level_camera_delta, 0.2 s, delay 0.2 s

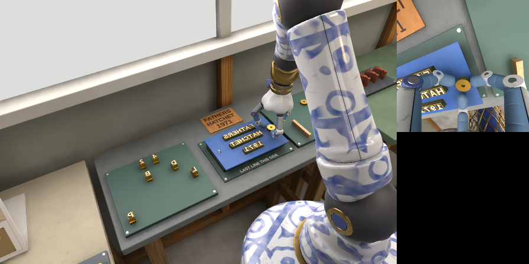R 189 638 656, -8 100 -5, 90 5 -43, 30, tips 0 -23 133, 20 11 132, -21 12 132. Base. Camera 665, -4 69 72, 100 6 0

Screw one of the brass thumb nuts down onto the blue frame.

R500500499509395505501t500500500i501501501m500500500 B500500500
